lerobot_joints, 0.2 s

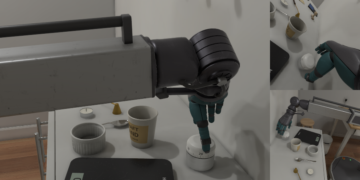R joints -35 93 311 34 -76 -82, 680 562 84, 16 6 -98, -34 94 0, 89, tips 15 -4 122, 21 101 120, 4 99 123, -12 100 120, -29 100 99. Torso joints 539. Camera 768 -9 425, -36 84 -40, 92 40 1
{"j1.pos": -34.6, "j2.pos": 93.3, "j3.pos": 311.1, "j4.pos": 34.3, "j5.pos": -76.0, "j6.pos": -81.9, "grip.pos": 96, "thumb_x.pos": 15.2, "thumb_y.pos": -4.2, "thumb_z.pos": 122.1, "index_x.pos": 21.3, "index_y.pos": 101.3, "index_z.pos": 119.7, "middle_x.pos": 4.0, "middle_y.pos": 99.1, "middle_z.pos": 123.0, "ring_x.pos": -12.5, "ring_y.pos": 100.1, "ring_z.pos": 119.7, "little_x.pos": -28.5, "little_y.pos": 99.8, "little_z.pos": 99.4, "t1.pos": 539.0}

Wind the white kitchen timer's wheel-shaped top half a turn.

{"j1.pos": -34.8, "j2.pos": 92.3, "j3.pos": 310.9, "j4.pos": 34.4, "j5.pos": -75.1, "j6.pos": -82.3, "grip.pos": 79, "thumb_x.pos": 15.2, "thumb_y.pos": 5.8, "thumb_z.pos": 122.1, "index_x.pos": 21.3, "index_y.pos": 94.3, "index_z.pos": 121.7, "middle_x.pos": 4.0, "middle_y.pos": 89.1, "middle_z.pos": 123.0, "ring_x.pos": -12.5, "ring_y.pos": 91.1, "ring_z.pos": 119.7, "little_x.pos": -27.5, "little_y.pos": 93.8, "little_z.pos": 102.4, "t1.pos": 538.9}
